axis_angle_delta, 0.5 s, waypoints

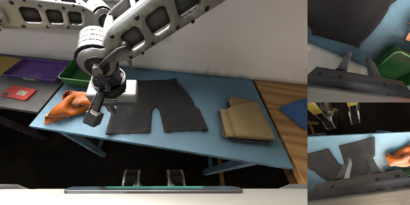R 306 99 913, 8 4 -100, -4 100 4, 44. L 538 125 905, 22 -9 -97, -4 99 -10, 44. Base. Head 0 54. Camera 113 0 1229, 58 0 -81, 0 -100 0

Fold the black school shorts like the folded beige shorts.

right position: -0.6 7.6 -8.9; rotation: -0.86 -0.52 0.01 2.5
left position: 1.9 -1.5 -7.9; rotation: -0.34 -0.94 -0.02 1.5
base: 0.0 0.0 0.0
